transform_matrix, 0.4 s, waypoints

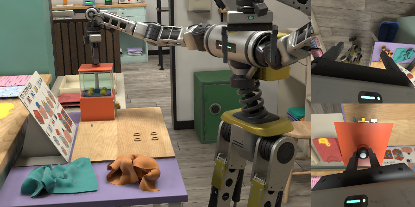R 352 -660 274, 1 0 -100, 21 98 0, 31. L 339 421 444, 0 0 -100, 84 -54 0, 110. Base. Camera 1163 1462 697, -45 -85 -27, -88 47 -4
right matrix: -0.977 0.212 0.006 0.352 0.212 0.977 -0.004 -0.660 -0.006 -0.002 -1.000 0.274; gripper: 0.031
left matrix: 0.535 0.845 0.000 0.339 0.845 -0.535 -0.003 0.421 -0.002 0.001 -1.000 0.444; gripper: 0.110
base: 0.000 0.000 0.000

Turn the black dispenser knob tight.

right matrix: -0.974 0.226 -0.002 0.352 0.226 0.974 0.001 -0.661 0.003 0.000 -1.000 0.273; gripper: 0.046
left matrix: 0.535 0.845 0.000 0.340 0.845 -0.535 -0.002 0.420 -0.002 0.001 -1.000 0.444
